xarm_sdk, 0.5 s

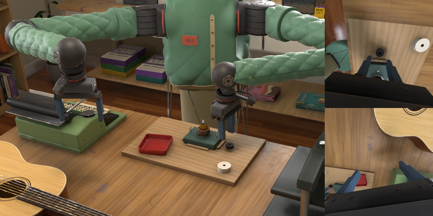R 833 -305 232, 0 0 -100, 0 -100 0, 110. L 654 121 74, 0 0 -100, 86 -50 0, 43. Camera 2103 184 949, -87 -16 -47, -15 99 -7
right.set_servo_cartesian([833.2, -305.2, 232.0, 180.0, 0.1, 0.0])
right.set_gripper_position(850)
left.set_servo_cartesian([653.8, 120.5, 74.3, 180.0, -0.2, 59.7])
left.set_gripper_position(329)

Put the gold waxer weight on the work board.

right.set_servo_cartesian([833.3, -305.7, 231.7, 179.9, 0.0, 0.0])
left.set_servo_cartesian([622.8, 49.2, 128.4, 180.0, -0.2, 59.7])
left.set_gripper_position(359)
